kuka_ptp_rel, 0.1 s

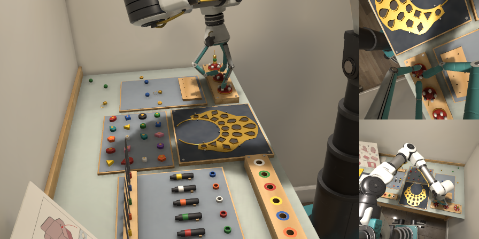R joints -47 69 -108 127 105 83 97, -326 -287 53, 16 8 -98, -88 -43 -18, 8, tips 0 0 200, 13 8 146, -14 8 146. Torso joints 434. Base. Camera 787 -716 658, -83 21 -53, 27 96 -4

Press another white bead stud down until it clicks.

PTP_REL {A1 0.12, A2 -0.05, A3 0.12, A4 -0.20, A5 0.16, A6 -0.18, A7 0.12}
GRIP(8.6)
